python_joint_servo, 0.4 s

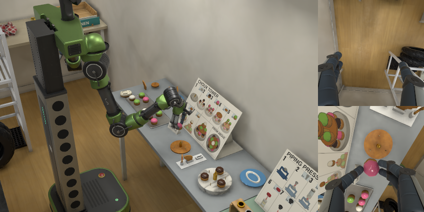R joints 32 8 123 34 -103 141, 466 -386 126, 0 1 -100, -91 -40 -1, 33, tips 0 -26 145, 12 24 147, -12 25 147. L joints 72 31 76 -42 -114 -88, 181 759 57, 0 0 -100, -100 0 0, 126, tips 0 75 145, 12 -74 147, -12 -74 147. Torso joints 575. Base. Camera -483 -1918 1444, 39 73 -55, 88 -48 -1
right.servo_j([0.555, 0.148, 2.143, 0.588, -1.802, 2.457])
right.gripper.move(0.033)
right.move_thumb(0.000, -0.026, 0.145)
right.move_index(0.012, 0.024, 0.147)
right.move_middle(-0.012, 0.025, 0.147)
left.servo_j([1.263, 0.543, 1.328, -0.738, -1.997, -1.537])
left.gripper.move(0.126)
left.move_thumb(0.000, 0.075, 0.145)
left.move_index(0.012, -0.074, 0.147)
left.move_middle(-0.012, -0.074, 0.147)
torso.move(0.575)
base.move(0.000, 0.000, 0.000)

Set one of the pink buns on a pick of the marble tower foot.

right.servo_j([0.782, 0.278, 1.979, 0.635, -1.825, 2.348])
right.gripper.move(0.018)
right.move_thumb(0.000, -0.023, 0.144)
right.move_index(0.012, 0.023, 0.146)
right.move_middle(-0.012, 0.022, 0.146)
